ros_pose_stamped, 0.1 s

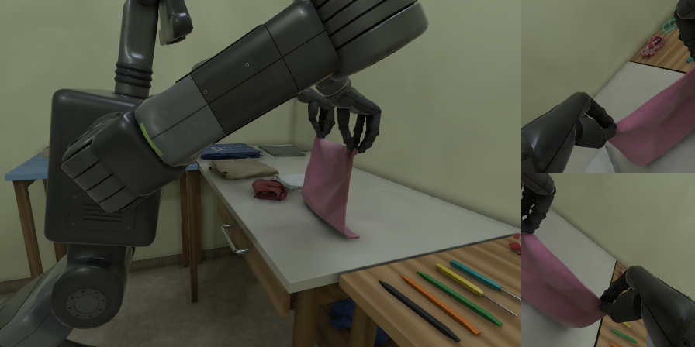R 529 -50 1030, 12 1 -99, 99 8 12, 0, tips 15 38 125, 21 50 126, 5 53 126, -13 47 121, -28 49 110. L 552 155 1031, 12 -2 -99, -98 18 -12, 0, tips 15 -42 124, 21 -49 125, 4 -53 126, -12 -47 121, -28 -49 109. Base. Camera 136 -632 1139, 27 93 -26, 96 -27 4
right_pose: {position: {x: 0.5290, y: -0.0498, z: 1.0303}, orientation: {x: 0.677, y: 0.734, z: 0.045, w: 0.041}}
right_gripper: {position: 0.0000}
right_thumb: {thumb_x: 0.0149, thumb_y: 0.0384, thumb_z: 0.1247}
right_index: {index_x: 0.0208, index_y: 0.0501, index_z: 0.1256}
right_middle: {middle_x: 0.0047, middle_y: 0.0529, middle_z: 0.1264}
right_ring: {ring_x: -0.0126, ring_y: 0.0472, ring_z: 0.1212}
right_little: {little_x: -0.0278, little_y: 0.0487, little_z: 0.1097}
left_pose: {position: {x: 0.5515, y: 0.1553, z: 1.0308}, orientation: {x: -0.637, y: 0.769, z: -0.044, w: 0.041}}
left_gripper: {position: 0.0000}
left_thumb: {thumb_x: 0.0152, thumb_y: -0.0417, thumb_z: 0.1239}
left_index: {index_x: 0.0210, index_y: -0.0485, index_z: 0.1250}
left_middle: {middle_x: 0.0041, middle_y: -0.0529, middle_z: 0.1263}
left_ring: {ring_x: -0.0123, ring_y: -0.0467, ring_z: 0.1214}
left_little: {little_x: -0.0279, little_y: -0.0488, little_z: 0.1092}
base: {forward: 0.0000, left: 0.0000, turn_left: 0.000}

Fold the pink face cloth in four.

right_pose: {position: {x: 0.5455, y: -0.0563, z: 1.0474}, orientation: {x: 0.671, y: 0.739, z: 0.049, w: 0.044}}
right_thumb: {thumb_x: 0.0198, thumb_y: 0.0726, thumb_z: 0.1075}
right_index: {index_x: 0.0193, index_y: 0.0313, index_z: 0.1167}
right_middle: {middle_x: 0.0052, middle_y: 0.0423, middle_z: 0.1207}
right_ring: {ring_x: -0.0126, ring_y: 0.0470, ring_z: 0.1211}
right_little: {little_x: -0.0277, little_y: 0.0486, little_z: 0.1097}
left_pose: {position: {x: 0.5650, y: 0.1493, z: 1.0479}, orientation: {x: -0.643, y: 0.763, z: -0.051, w: 0.044}}
left_thumb: {thumb_x: 0.0189, thumb_y: -0.0720, thumb_z: 0.1081}
left_index: {index_x: 0.0192, index_y: -0.0330, index_z: 0.1169}
left_middle: {middle_x: 0.0047, middle_y: -0.0414, middle_z: 0.1208}
left_ring: {ring_x: -0.0123, ring_y: -0.0468, ring_z: 0.1211}
left_little: {little_x: -0.0278, little_y: -0.0495, little_z: 0.1092}
